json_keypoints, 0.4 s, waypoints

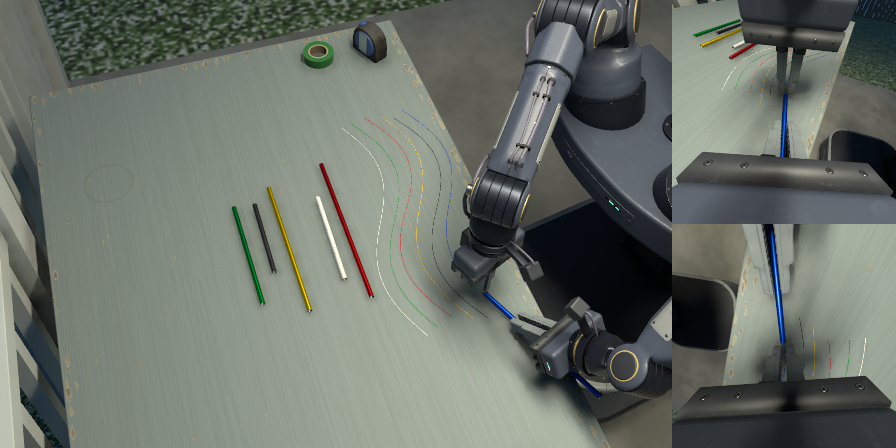R 530 140 22, 0 0 -100, 97 23 0, 7. L 508 230 19, 20 -83 -53, -97 -24 0, 8. Camera 1057 714 1196, -25 -54 -80, -90 44 -2
{"right": {"points": [530.0, 140.6, 142.4, 516.7, 137.3, 22.4, 542.7, 143.6, 22.3]}, "left": {"points": [483.3, 328.6, 82.0, 494.4, 226.3, 18.8, 521.3, 233.0, 18.8]}}

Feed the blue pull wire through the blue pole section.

{"right": {"points": [528.0, 106.3, 159.2, 514.3, 109.6, 39.2, 542.1, 115.6, 39.5]}, "left": {"points": [483.2, 327.9, 82.0, 495.5, 225.8, 18.8, 520.0, 231.9, 18.8]}}
